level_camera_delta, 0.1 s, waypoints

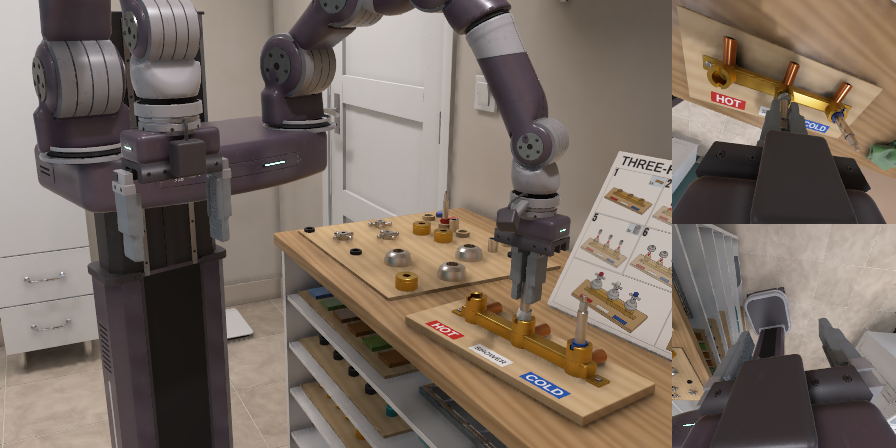R -177 231 720, 0 100 0, -76 0 -65, 94. L 280 388 936, -1 100 1, 66 1 -75, 13. Base. Camera 491, 0 29 96, 100 1 0

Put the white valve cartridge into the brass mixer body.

R500500500 L500505499500501500487 B500500500
